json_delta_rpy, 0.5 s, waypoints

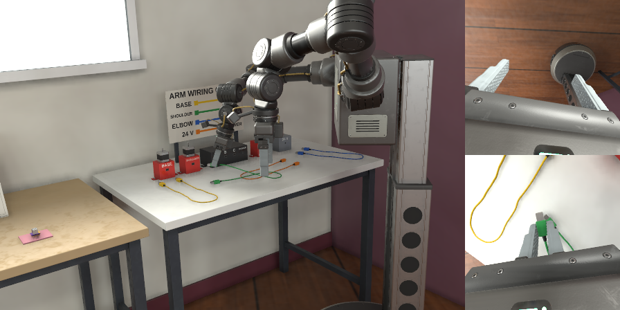R 597 -123 92, 34 3 -94, 10 -99 0, 16. L 331 467 260, 0 0 -100, 0 -100 0, 110. Base. Camera 205 1721 636, 16 -95 -26, -99 -16 -4

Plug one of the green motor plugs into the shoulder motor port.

{"right": {"position": {"x": 85.7, "y": -94.8, "z": -17.5}, "rotation": {"roll": 0.2, "pitch": -0.1, "yaw": -38.2}, "grip": 0.00}, "left": {"position": {"x": 0.3, "y": -0.2, "z": -0.2}}}
